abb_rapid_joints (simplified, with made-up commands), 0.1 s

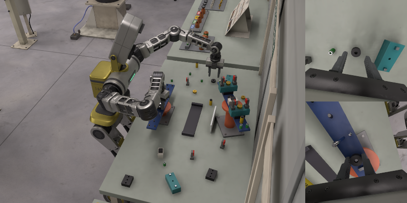R joints 107 25 -92 126 -75 85 -154, 283 -44 951, 0 0 -100, -97 26 0, 30. L joints 111 50 -123 67 -71 80 -78, 528 397 908, 0 0 -100, 100 0 0, 48. Torso joints 346. Base. Camera 743 -1414 2206, -26 72 -64, 95 30 -5
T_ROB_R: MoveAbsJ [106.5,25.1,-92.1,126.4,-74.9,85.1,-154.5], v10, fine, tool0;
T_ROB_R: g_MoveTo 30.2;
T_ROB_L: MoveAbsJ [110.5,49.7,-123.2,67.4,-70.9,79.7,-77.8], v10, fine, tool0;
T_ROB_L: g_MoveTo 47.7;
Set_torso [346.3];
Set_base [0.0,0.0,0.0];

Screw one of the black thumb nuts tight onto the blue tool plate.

T_ROB_R: MoveAbsJ [109.3,24.6,-94.5,126.5,-73.8,83.0,-126.3], v150, fine, tool0;
T_ROB_R: g_MoveTo 0.7;
